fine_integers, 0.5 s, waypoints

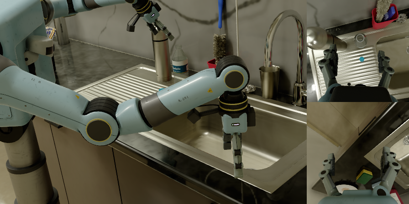R 629 -241 122, 0 0 -100, 0 100 0, 104. L 447 531 237, 42 34 -84, 51 -86 -9, 93. Camera 542 -1125 698, -10 91 -41, 99 5 -11
62856,-24097,12156,-2,-31410,5,10400,44654,53065,23659,-27164,-7055,-7548,9314

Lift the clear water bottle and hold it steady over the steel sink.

62834,-24095,12166,1,-31411,4,10400,46616,53682,21659,-25019,-9515,-10403,9312
